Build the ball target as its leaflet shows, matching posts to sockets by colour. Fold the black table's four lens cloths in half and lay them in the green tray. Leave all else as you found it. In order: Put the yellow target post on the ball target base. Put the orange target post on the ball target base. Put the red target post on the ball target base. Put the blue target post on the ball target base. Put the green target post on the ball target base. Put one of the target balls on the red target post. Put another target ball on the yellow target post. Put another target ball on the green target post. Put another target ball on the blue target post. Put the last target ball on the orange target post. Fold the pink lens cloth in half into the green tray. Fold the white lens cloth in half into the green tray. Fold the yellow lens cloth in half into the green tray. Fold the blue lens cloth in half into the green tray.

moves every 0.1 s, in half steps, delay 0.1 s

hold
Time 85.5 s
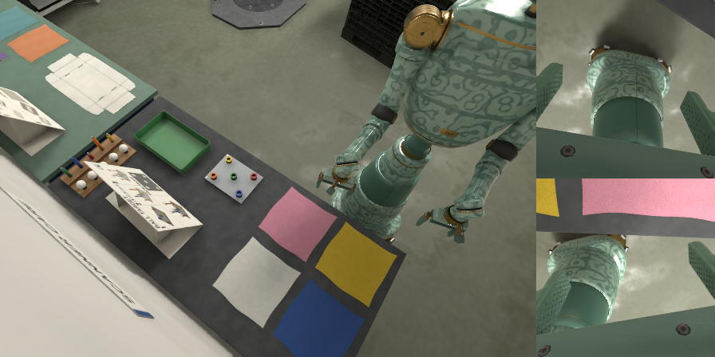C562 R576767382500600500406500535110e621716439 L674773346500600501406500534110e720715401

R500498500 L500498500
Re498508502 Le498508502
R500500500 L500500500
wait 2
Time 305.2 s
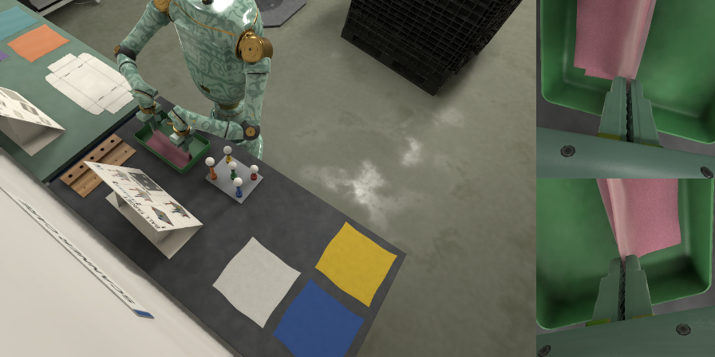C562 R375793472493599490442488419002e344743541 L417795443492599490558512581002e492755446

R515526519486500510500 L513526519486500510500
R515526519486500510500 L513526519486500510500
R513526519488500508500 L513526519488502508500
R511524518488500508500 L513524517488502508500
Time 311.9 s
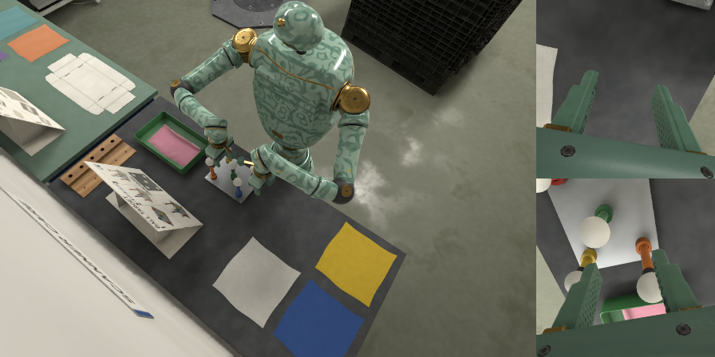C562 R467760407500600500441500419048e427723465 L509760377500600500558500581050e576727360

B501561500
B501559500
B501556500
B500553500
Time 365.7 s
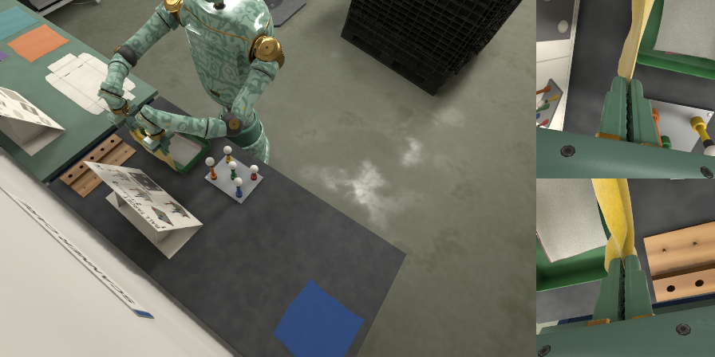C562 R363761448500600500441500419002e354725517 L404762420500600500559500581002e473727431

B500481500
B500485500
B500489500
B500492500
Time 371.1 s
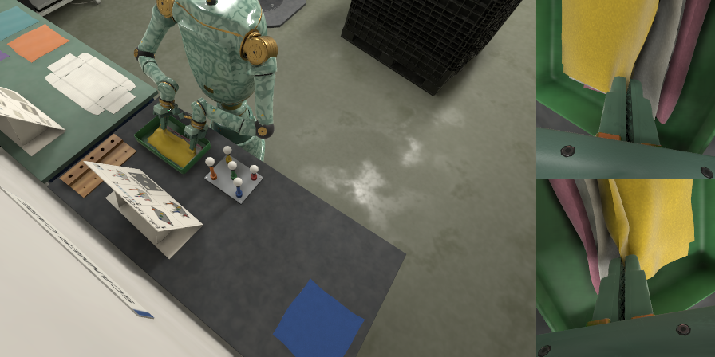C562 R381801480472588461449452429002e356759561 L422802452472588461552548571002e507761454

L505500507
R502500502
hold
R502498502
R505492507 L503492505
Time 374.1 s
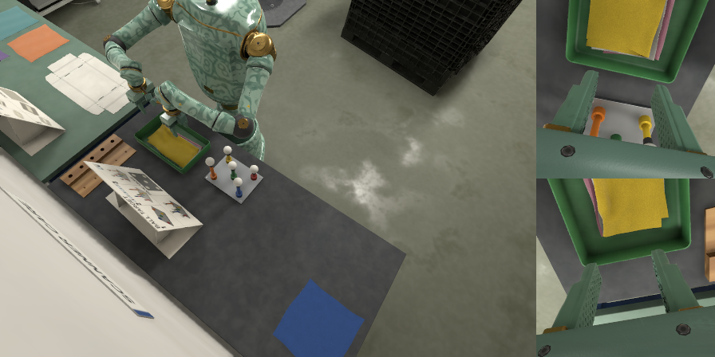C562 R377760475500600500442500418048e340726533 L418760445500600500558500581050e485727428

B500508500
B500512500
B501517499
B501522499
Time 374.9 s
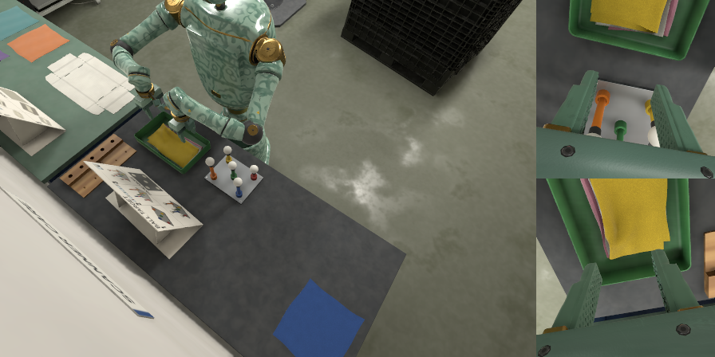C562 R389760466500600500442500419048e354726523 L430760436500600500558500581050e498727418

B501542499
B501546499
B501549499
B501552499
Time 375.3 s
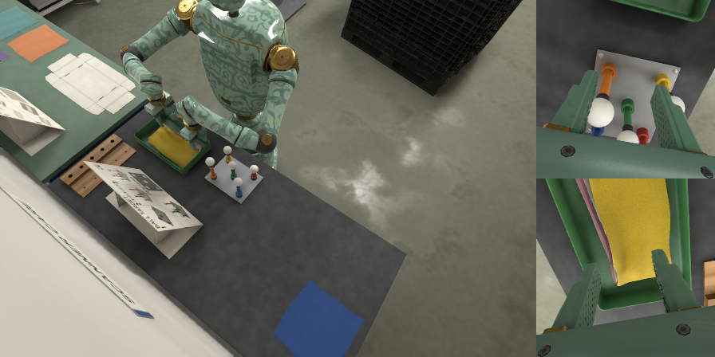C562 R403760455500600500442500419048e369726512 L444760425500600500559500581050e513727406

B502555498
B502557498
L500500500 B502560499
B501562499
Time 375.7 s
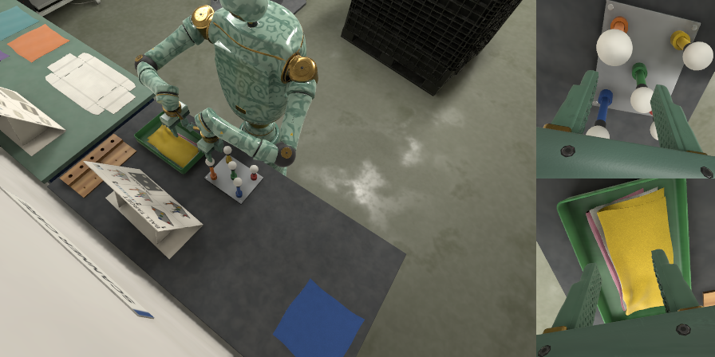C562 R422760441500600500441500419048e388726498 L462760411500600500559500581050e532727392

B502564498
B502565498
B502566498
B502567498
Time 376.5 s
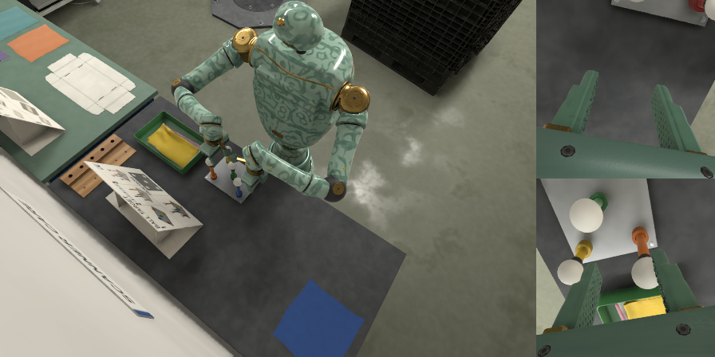C562 R462760410500600500440499420048e426726469 L502760380500600500560500580050e569727361

B502568498
B502567498
B501565499
B501564499
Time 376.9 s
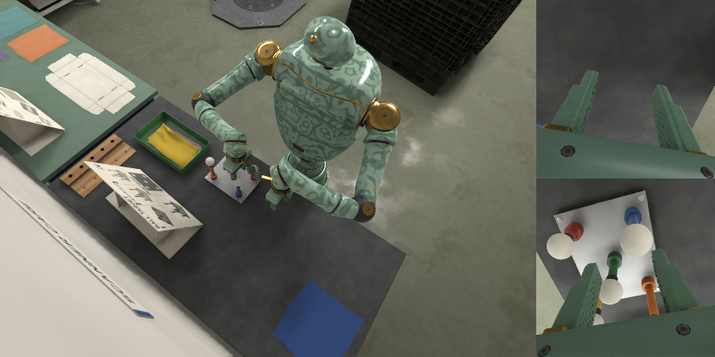C562 R487760391500600500440500420048e454726448 L527760360500600500560500580050e596727339

B502562498
B502560498
B502558499
B502556499
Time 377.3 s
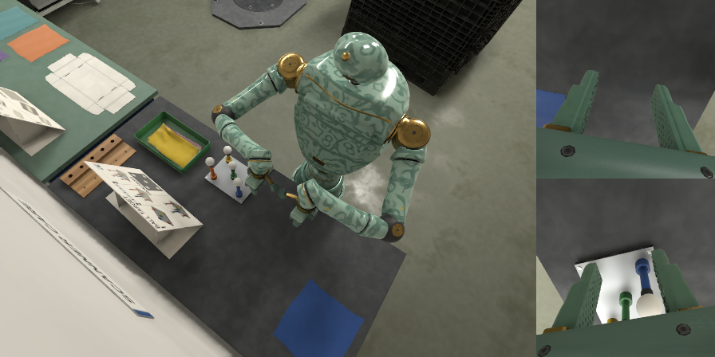C562 R505760377500600500440500420048e469726437 L544760346500600500560500580050e611727327

B501553498
B501549498
B501546499
B501543499
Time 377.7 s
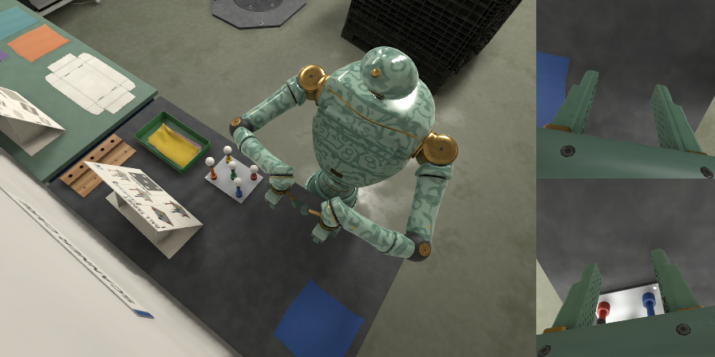C562 R524760362500600500439499421048e490726420 L563760331500600500561500579050e631727310

B501539499
B501535499
B501531499
B501527500
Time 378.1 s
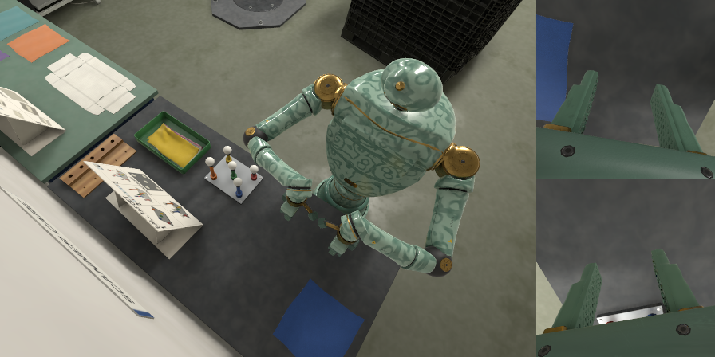C562 R536760352500600500439500421048e502726411 L576760321500600500561500579050e643727301

B501523500
B501519500
B500514499
B500509499
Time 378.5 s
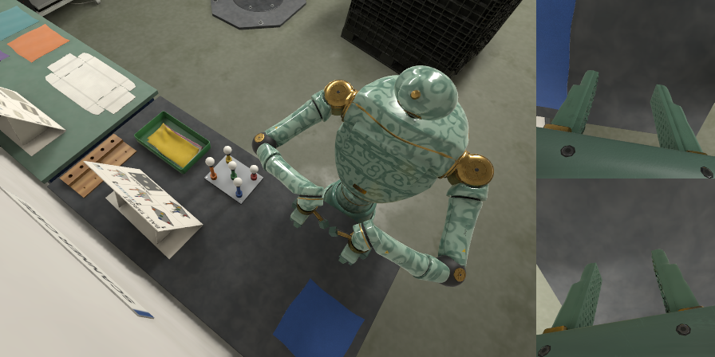C562 R543760346500600500439500421048e508726406 L583760315500600500561500579050e649727295

B500505500
hold
hold
B500501500
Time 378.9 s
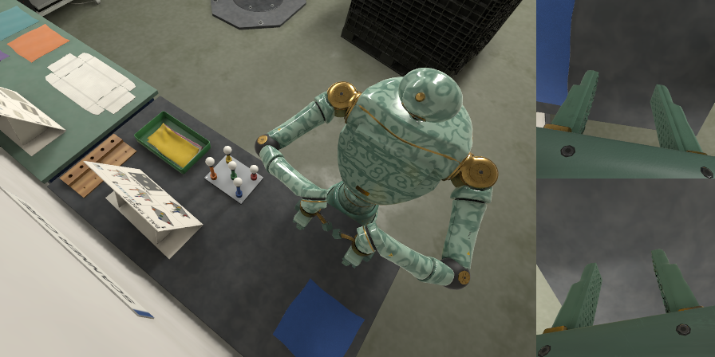C562 R544760345500600500439500421048e509726405 L584761314500600500561500579050e650727295

B500503500
B500504500
B500505500
B500506500
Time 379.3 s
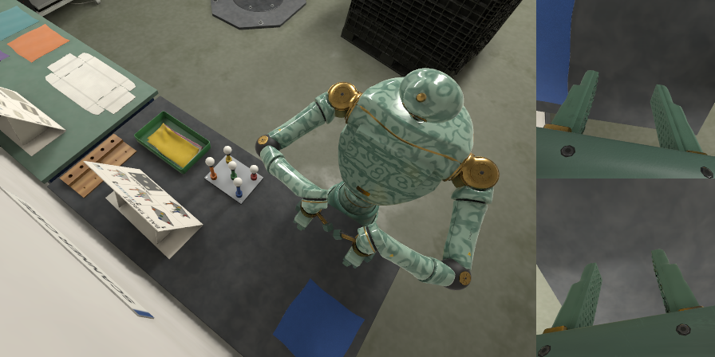C562 R545760344500600500439500421048e511726404 L585760314500600500561500579050e651727294

B500506499
B501507499
B501508500
B500509500
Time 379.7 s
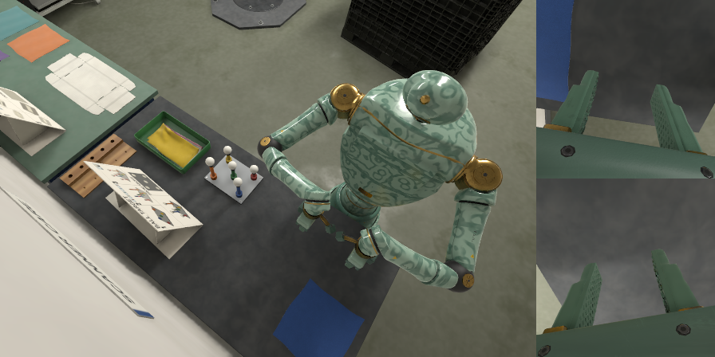C562 R547760343500600500439499421048e512726403 L586760312500600500561500579050e653727292

B500509500
B500510500
B500510500
B500510500
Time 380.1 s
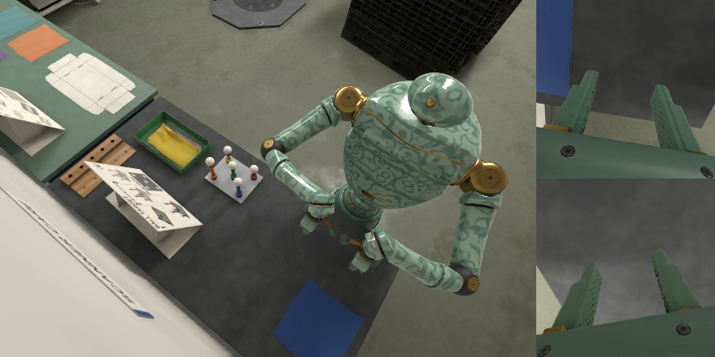C562 R550760340500600500439500421048e516726400 L590760309500600500561500579050e657727289

B501511500
B501511499
B500511499
B500511500
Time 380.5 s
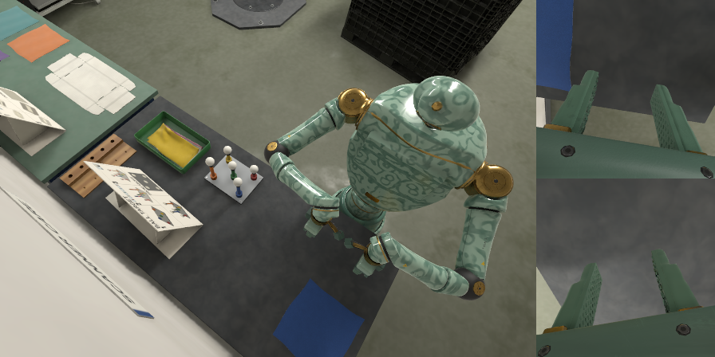C562 R554760337500600500439500421048e519726397 L593761306500600500561500579050e660727286

B500511500
B500511500
B500511500
B501511500
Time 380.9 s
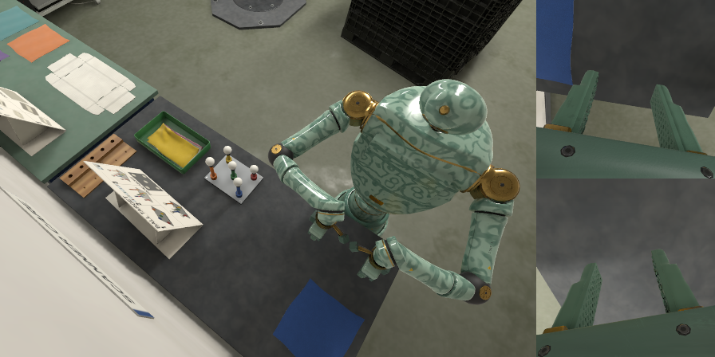C562 R557760335500600500439500421048e523726394 L597760304500600500561500579050e664727283

B501510499
B500510499
B500509500
B500508500
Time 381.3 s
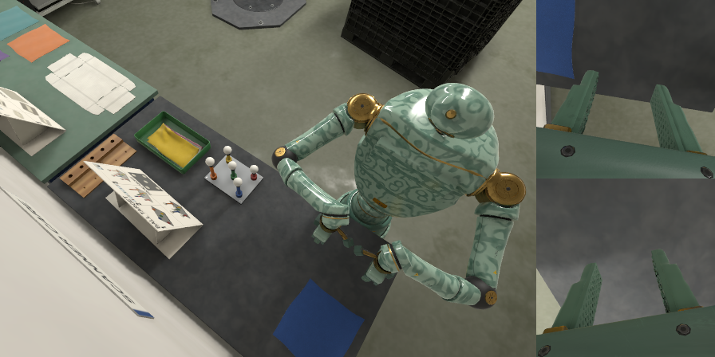C562 R561760332500600500439500421048e526726392 L600761301500600500561500579050e667727281

B500508500
B500507500
B500506500
B500505500
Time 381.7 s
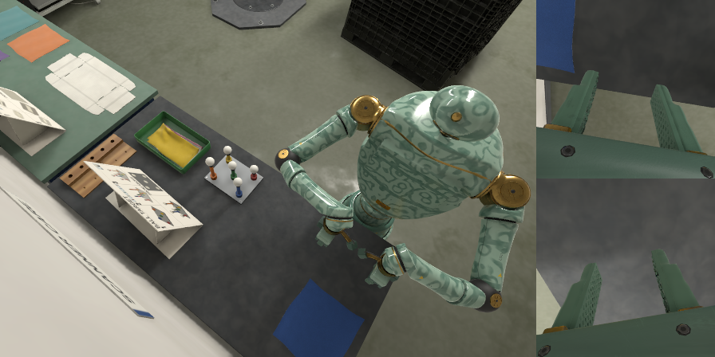C562 R563760330500600500439500421048e529726390 L603761299500600500561500579050e669727279

B500505500
B500504500
hold
B500501500
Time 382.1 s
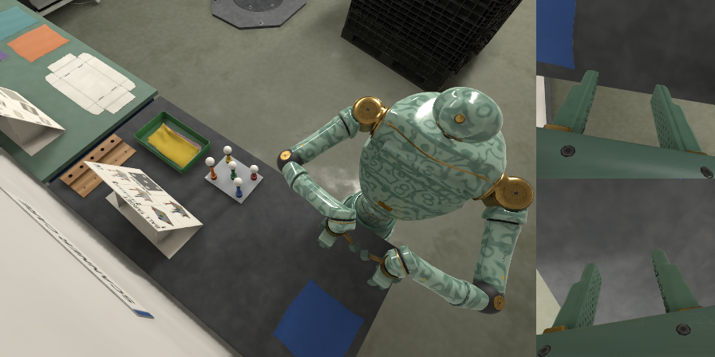C562 R565760329500600500439500421048e530726389 L604760298500600500561500579050e670727278

hold
hold
hold
hold
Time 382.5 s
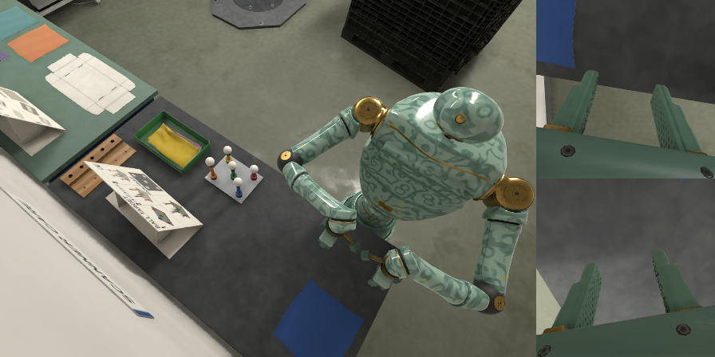C562 R565760329500600500439500421048e530726389 L604760298500600500561500579050e670727278

hold
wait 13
R497516483500500500497 L497516485500500500495
R492536464500498500490 L491536468500498500488
R487554445 L489556449
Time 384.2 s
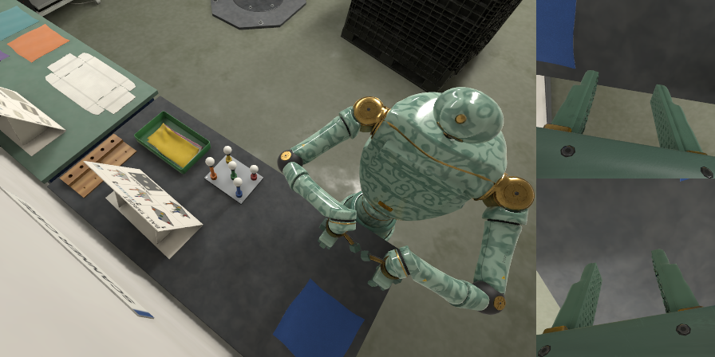C562 R564763327500600500439500421038e532729387 L603763296500600500561500579038e671730279

R484564432500498500494 L486566439500498500493
R484570428 L485572436e497562538
R484570428498498502493 L487574437498498502493e491560541
R482570428 L487574437
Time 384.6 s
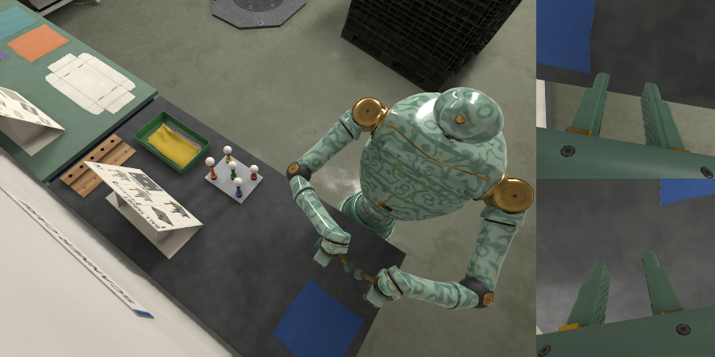C562 R561776313501600501440501420025e544739379 L600777283500600501560499580024e670741286

R482570428498496502493 L487572435498498502493
R484572430 L485572436498498500500
R483572434 L486574443
R488572453 L491574460496498501500
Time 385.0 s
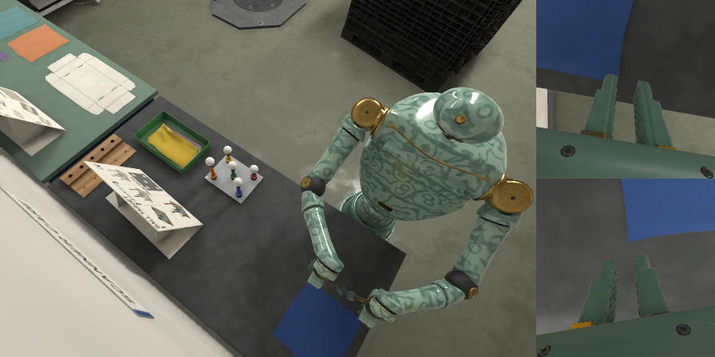C562 R557791298501600502441502419018e557740368 L598792270501600502559498581017e665746291

R492570474 L496570477
R496560489 L497558491
R498544498 L498544500
R500524500 L500524500
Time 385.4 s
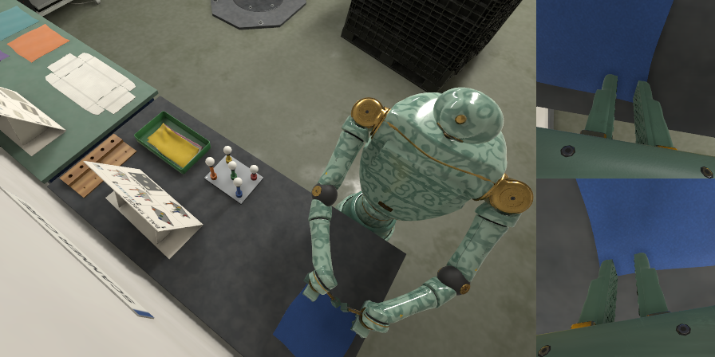C562 R556804293500600501441501419018e562739364 L597805266501600501558499581017e663747294

hold
R500500500
hold
hold
R500500500 L500502500
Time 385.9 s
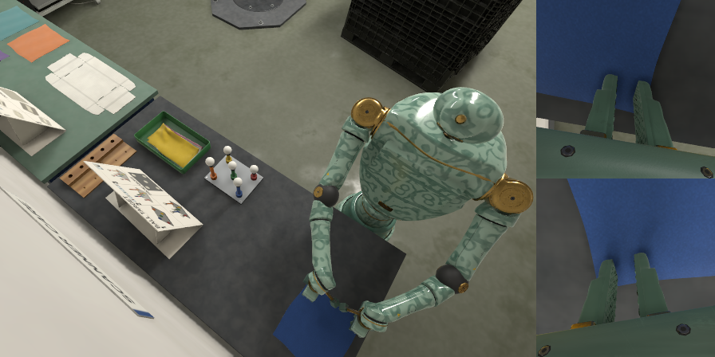C562 R556807293500600500441500419018e563739364 L597808266500600500558500581017e663748294

R500502500
R500504500 L500504502
R500504500
R502504500 L500504502
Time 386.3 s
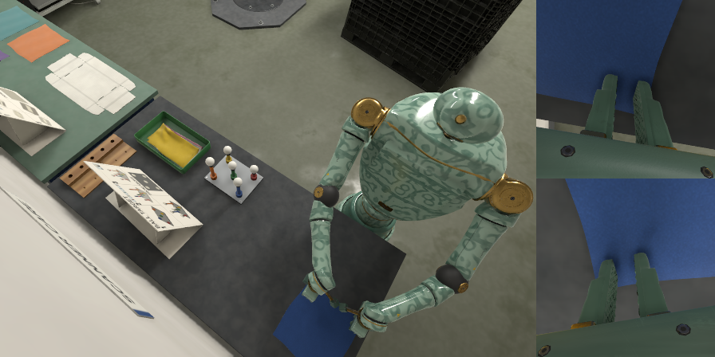C562 R555808293500600500441500419018e563739364 L597809266500600500558500581017e663748295

R502504500500498500497 L500504500
L500504500
L500504500500500500497
L500504500500500500509
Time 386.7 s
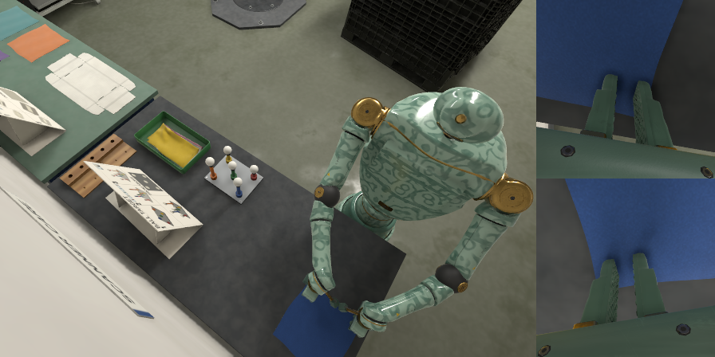C562 R556808293500600500442500418015e564739363 L596810266500600500558500581017e662748295

hold
hold
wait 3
R503504505 L504504503
R506504509 L507504507
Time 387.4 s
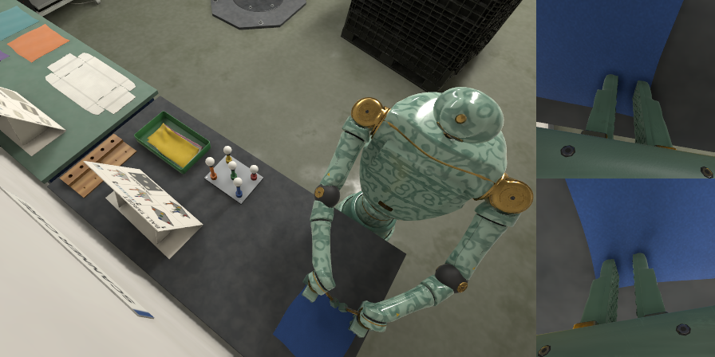C562 R556808293500600500442500418015e564739363 L596810266500600500558500581016e662748295

R511504516 L511504516
R518504524 L518504524
R523504530500500498503 L523504529
R524504535500500498503 L525504533
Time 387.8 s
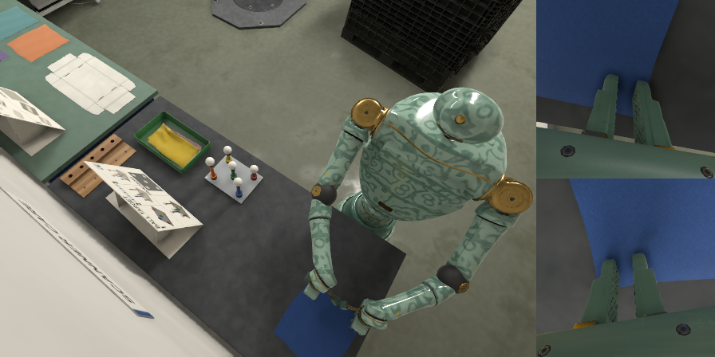C562 R558808296499600500442499418015e561744369 L599809269500600499558501581015e667751295

R524504537 L524504535
R526506537502500500497 L526504537
R526506537 L528504537
R528504539502500498500 L528506537
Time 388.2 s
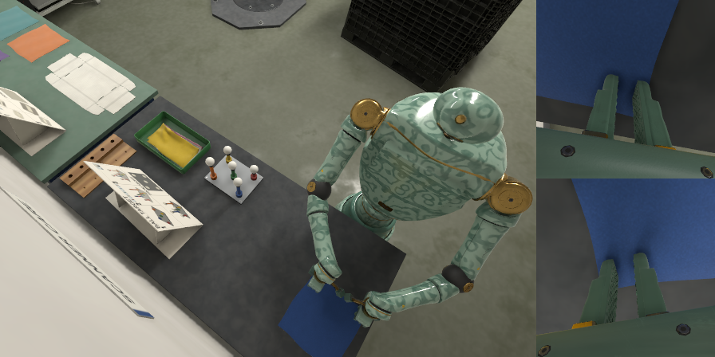C562 R562808302499600499442499418014e559750376 L603809276500600499558501581015e674754296

R528504539 L528506537
R528506539 L528506539
R526506537 L528506537
R526504537502500498503 L526506535
